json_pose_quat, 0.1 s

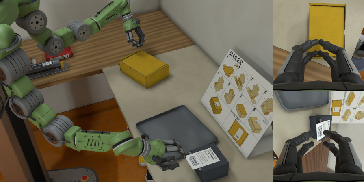R 660 -397 117, 76 21 -62, 59 16 79, 25, tips 18 -20 146, 18 21 147, -18 21 146, -18 -21 146. L 560 449 150, 27 -39 -88, -81 -58 0, 0, tips 19 6 146, 18 -7 146, -18 -8 146, -18 5 146. Base. Camera 563 -1337 1134, -2 81 -59, 99 -5 -10
{"right": {"position": [0.660, -0.397, 0.117], "rotation": [0.266, 0.547, 0.713, 0.349], "gripper": 0.025, "thumb": [0.018, -0.020, 0.146], "index": [0.018, 0.021, 0.147], "middle": [-0.018, 0.021, 0.146], "ring": [-0.018, -0.021, 0.146]}, "left": {"position": [0.560, 0.449, 0.150], "rotation": [0.112, 0.863, -0.443, 0.217], "gripper": 0.000, "thumb": [0.019, 0.006, 0.146], "index": [0.018, -0.007, 0.146], "middle": [-0.018, -0.008, 0.146], "ring": [-0.018, 0.005, 0.146]}, "base": [0.000, 0.000, 0.000]}

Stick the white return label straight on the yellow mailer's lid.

{"right": {"position": [0.665, -0.396, 0.114], "thumb": [0.018, -0.021, 0.146], "index": [0.018, 0.020, 0.146]}, "left": {"thumb": [0.019, 0.003, 0.145], "index": [0.018, -0.003, 0.145], "middle": [-0.018, -0.005, 0.144], "ring": [-0.018, 0.002, 0.144]}}
